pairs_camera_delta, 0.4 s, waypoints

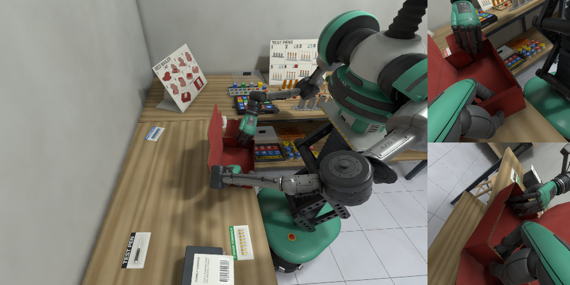R 148 -1 959, -25 67 70, -16 69 -71, 2, tips 15 36 125, 22 53 126, 4 53 124, -13 49 122, -27 50 109. L 106 172 801, 31 72 62, -18 69 -70, 4, tips 16 -52 119, 23 -71 129, 4 -71 125, -17 -69 124, -30 -92 108. Base. Camera 713, -1 -72 -69

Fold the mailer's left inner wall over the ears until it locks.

R: position x=-6 y=-1 z=-1 rotation rx=-0.1 ry=+0.2 rz=+0.0 grip=+29 thumb thumb_x=+0 thumb_y=-16 thumb_z=-1 index index_x=-1 index_y=+16 index_z=+0 middle middle_x=+0 middle_y=+17 middle_z=+1 ring ring_x=+0 ring_y=+21 ring_z=+0 little little_x=-1 little_y=+19 little_z=+0 | L: position x=+0 y=+4 z=+4 rotation rx=-0.1 ry=-0.3 rz=-0.2 grip=-4 thumb thumb_x=+6 thumb_y=-22 thumb_z=-14 index index_x=-1 index_y=+9 index_z=-1 middle middle_x=+0 middle_y=+3 middle_z=-1 ring ring_x=+1 ring_y=+12 ring_z=-3 little little_x=+2 little_y=-1 little_z=+0 | base forward=+0 left=+0 turn_left=+0.0
